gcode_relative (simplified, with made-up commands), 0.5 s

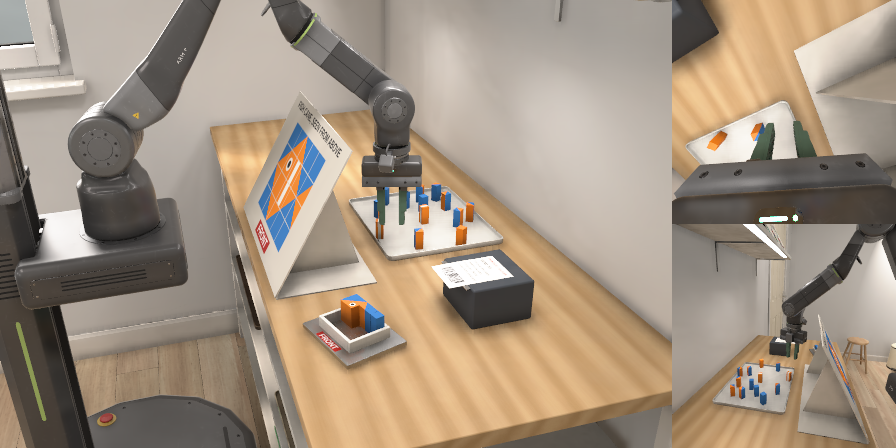R 569 -159 85, 1 0 -100, -94 35 0, 26. Base. Camera 163 -1298 650, 23 87 -43, 96 -27 -3

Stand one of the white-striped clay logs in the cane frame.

G91 G1 X-0.8 Y68.0 Z-3.8 A-0.1 B0.1 C-0.3 S26.3
